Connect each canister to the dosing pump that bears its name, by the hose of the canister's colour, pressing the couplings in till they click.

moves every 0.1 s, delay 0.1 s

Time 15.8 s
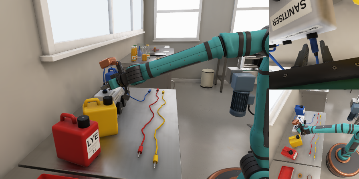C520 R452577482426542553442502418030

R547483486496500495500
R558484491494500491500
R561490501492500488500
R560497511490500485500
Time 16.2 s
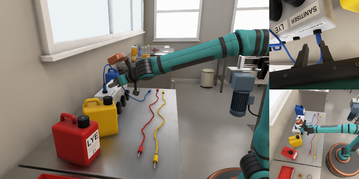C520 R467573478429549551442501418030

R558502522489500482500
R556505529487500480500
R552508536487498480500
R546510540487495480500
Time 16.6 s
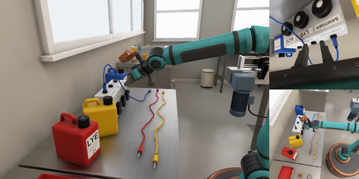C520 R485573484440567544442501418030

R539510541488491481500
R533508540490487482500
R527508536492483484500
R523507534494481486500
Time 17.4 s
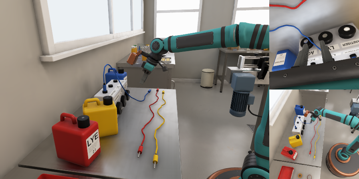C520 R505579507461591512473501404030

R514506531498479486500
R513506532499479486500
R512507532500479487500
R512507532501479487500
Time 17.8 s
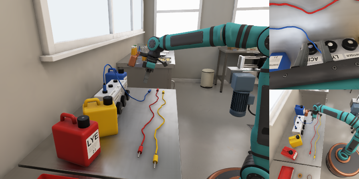C520 R510582519475597501499500400030

R511507532502479487500
R510507532502479487500
R509507533503479487500
R508507533504479487500
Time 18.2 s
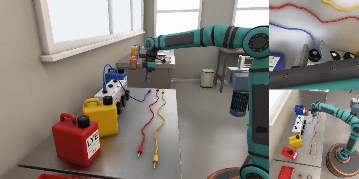C520 R514584528488599498520500402030

R507507533505479487500
R507508533506479487500
R505508533506479488500
R505509533507479488500
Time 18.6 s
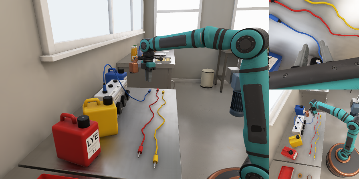C520 R516587539502600501543500410030

R504510533508479489500
R504511532509479490500
R503511532509479490500
R502512532509479491500
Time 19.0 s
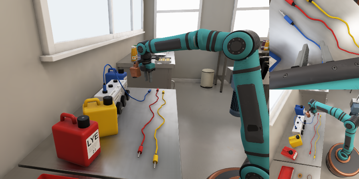C520 R518591551514598513566500425030

R501513532510479491500
R501515532510479493500
R501518532510478493500
R502522533509478495500
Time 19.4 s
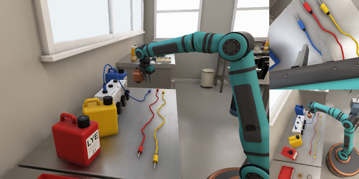C520 R519596561519595525580500440030

R502529535509480496500
R502533535507483497500
R503533529505489498500
R503528521503494499500
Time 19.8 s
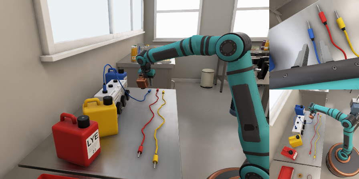C520 R520605572517591537591500459030

R503517511
R502507503501499500500
hold
hold
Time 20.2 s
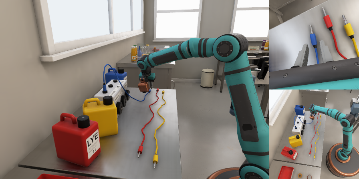C520 R521612576516591539593500462030

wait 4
R499498498
hold
hold
hold
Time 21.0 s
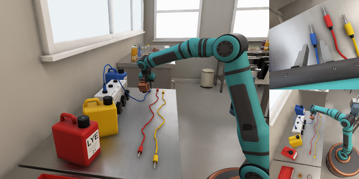C520 R520611576516591539593500462030

R501500499
R501505502501500500500
R502512505502500500500
R503518508
R504521509502500500500
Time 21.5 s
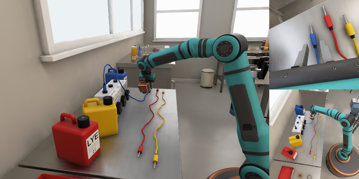C520 R521614577516590540593500462030

R503518508
R503514506
R502508503
hold
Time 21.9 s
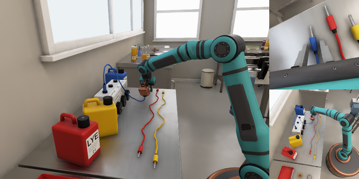C520 R521620580516590541593500462030

R501500500
hold
R500499500500500500470
R500498499
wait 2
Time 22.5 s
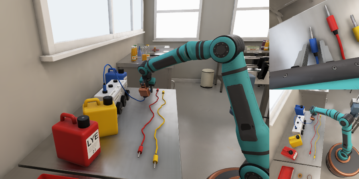C520 R522621580516590541593500462030

hold
hold
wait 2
R500496498
R500491497
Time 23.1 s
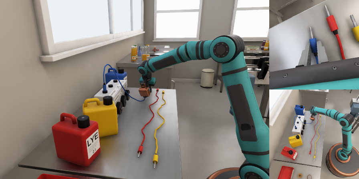C520 R522621580516590541593500462016

R499484496
R499477495
R499477495
hold
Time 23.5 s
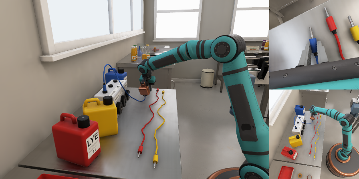C520 R521617579516590541593500462016

R500492497
hold
hold
R499488499499501500500
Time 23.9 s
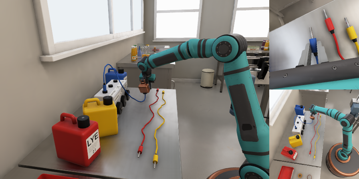C520 R521614579516590541593500462016

R496477499497502501500
R492464500492505503500
R488458501487508505500
R485458502483511507500
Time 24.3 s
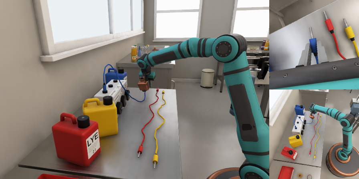C520 R520608579516591538592500461016

R484462502482512509500
R484466502481513510500
R484468501481513511500
R484469502481513511500
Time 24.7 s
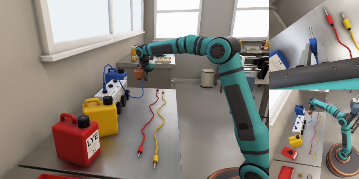C520 R515596580511598518586500449016

R484470502482513512500
R483470502483512513500
R483470503483513514500
R483469503484512514500
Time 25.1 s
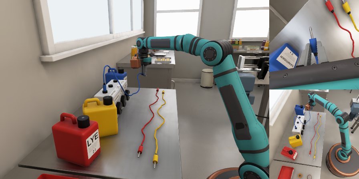C520 R510586581498600498578500437016

R482470503484513514500
R482470503484513515500
R481471503485513516500
R481471503485513517500
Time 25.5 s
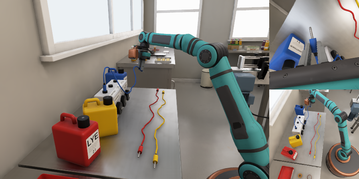C520 R504577583480596482568500426016

R480472503486513517500
R478473503487513518500
R476474504488513518500
R475476503488512519500
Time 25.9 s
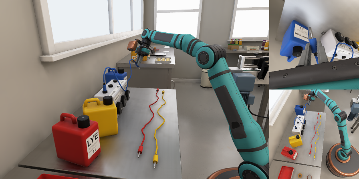C520 R497568585459587472556500417016

R473478503489512519500
R471480503489513519500
R470482503490513520500
R468485503491513520500
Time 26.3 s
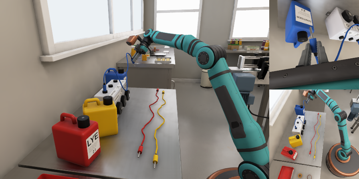C520 R489561586438572469544500410016

R466489503492513520500
R462494502493512519500
R459500501494510517500
R464507500496507513500
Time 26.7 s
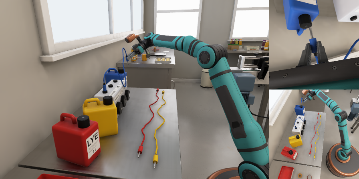C520 R478558588420554474531500405016

R472512499
R484510498
R492505497500501501500
R498501498
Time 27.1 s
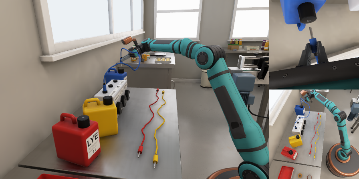C520 R467561589413543477525500403016

hold
hold
hold
hold
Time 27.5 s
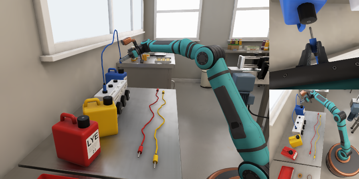C520 R467561589413543478524500403016

hold
hold
hold
hold
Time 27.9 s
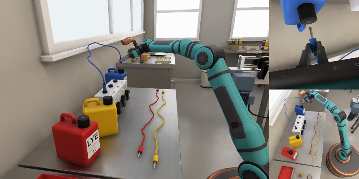C520 R467561589413543478524500403016

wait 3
R500502498
R500506498
R499512498
R500515499
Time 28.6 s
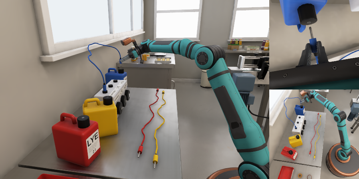C520 R467562589413543478524500403016

R500517499
R500518499
R500516499500500499500
R499516499
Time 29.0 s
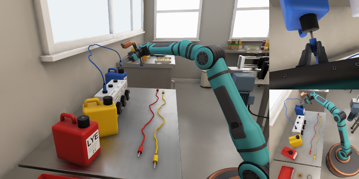C520 R467568589413543478524500403016

R498516499500500497500
R499513499500500497500
R498515500
R498516500
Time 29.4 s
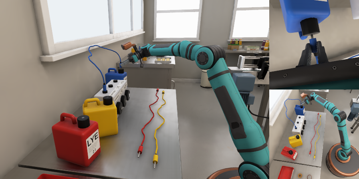C520 R467570589412543478524500403016

R498517500500499495500
R498519500
R498518500
R499517499
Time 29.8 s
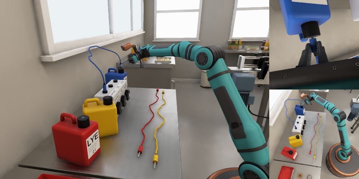C520 R467572589413544477525499403016

R499516499
R499515499500501498500
R499508499500500498500
R500502499500500499500
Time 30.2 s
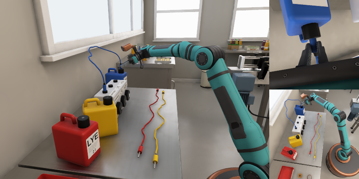C520 R467572589413543478525500403016

R500498499501500499500
R500497499
R500496499
hold
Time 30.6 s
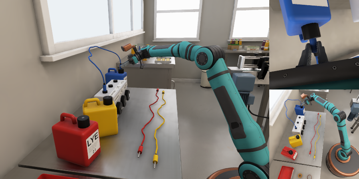C520 R467572589412543477525500403016

hold
R500496499501500500514
hold
hold
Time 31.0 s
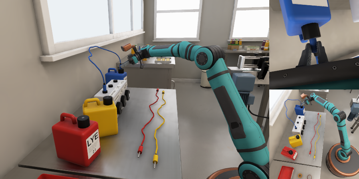C520 R467572589413543477525500403017

hold
R507496498
R518491498500501499500
R532485494501503498500
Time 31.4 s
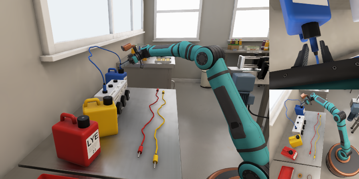C520 R468571589413543478525500403030

R544480485501505497500
R550480472502508495500
R551483460502511492500
R547488452502514489500
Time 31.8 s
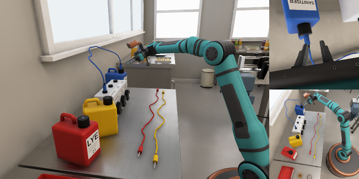C520 R480566584413546483519500402030

R541492448502516486500
R535495447501518485500
R530498448501519484500
R525499447500520484500
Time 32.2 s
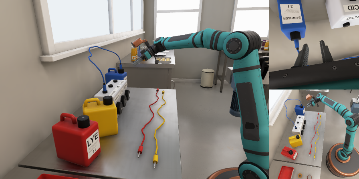C520 R493564567419559499501500400030

R522501447500520484500
R519503446499520484500
R518504446498519485500
R516506445497519485500
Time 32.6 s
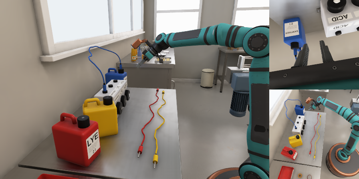C520 R499565550432572515479500402030

R514507445496520485500
R512508445495520485500
R510509445494520486500
R509510445493520486500
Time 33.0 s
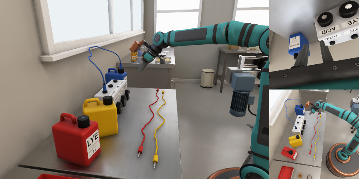C520 R503568530451584525455500411030

R507512444493520487500
R506512444492520487500
R505513445491520487500
R504514445490520488500
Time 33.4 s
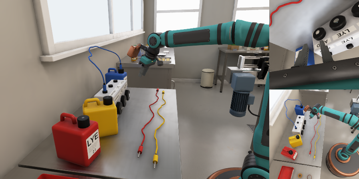C520 R504573512470592525436500423030

R503514445489519488500
R503515445489519489500
R502515445488519490500
R502516445488520491500
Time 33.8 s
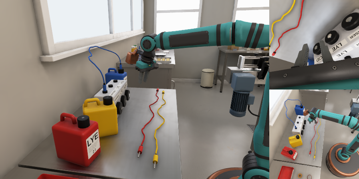C520 R504577496484597520423501436030

R501516445487520491500
R501517445486520492500
R500517446486519492500
R500517446485519493500
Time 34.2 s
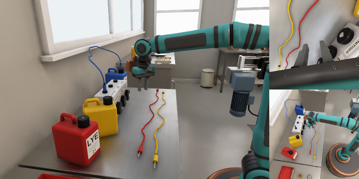C520 R504583479496600508411500455030

R500517445485519494500
R499518445485520495500
R499518445485520496500
R499518446484520497500
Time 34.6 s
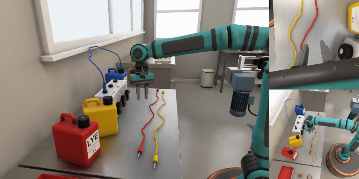C520 R503589461503600492403501476030

R499518446484520498500
R499519445484520499500
R499520443484519500500
R499522440484519501500
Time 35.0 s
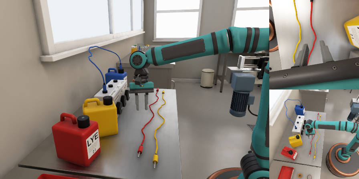C520 R502595443501597475400501498030

R498524436486517501500
R498526435488515501500
R498527438491511501500
R499526447494507502500
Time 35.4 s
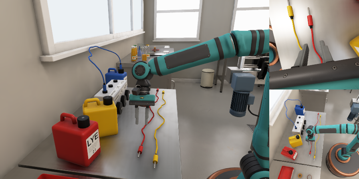C520 R500603423495592462401501517030

R499523459496504502500
R499517473
R499510486
R500503495
